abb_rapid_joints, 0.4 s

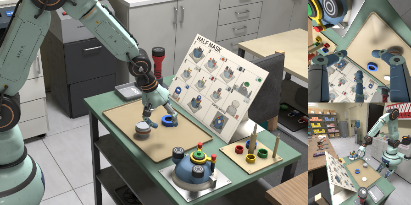R joints 15 13 119 7 16 -121, 477 -127 127, 39 -10 -91, -15 97 -18, 69, tips 0 -43 147, 36 21 146, -37 21 147. Torso joints 243. Base. Camera -190 -1086 896, 46 72 -52, 85 -52 3
MoveAbsJ [14.5,12.8,118.7,7.1,15.6,-121.0], vmax, fine, tool0;
g_MoveTo 68.7;
Set_thumb [0.0,-42.7,146.5];
Set_index [36.5,21.0,146.4];
Set_middle [-36.7,21.1,146.5];
Set_torso [242.9];
Set_base [0.0,0.0,0.0];

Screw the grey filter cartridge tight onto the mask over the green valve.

MoveAbsJ [5.6,15.1,116.0,1.7,28.0,-107.6], vmax, fine, tool0;
g_MoveTo 68.9;
Set_index [36.7,21.0,146.2];
Set_middle [-36.8,21.2,146.5];
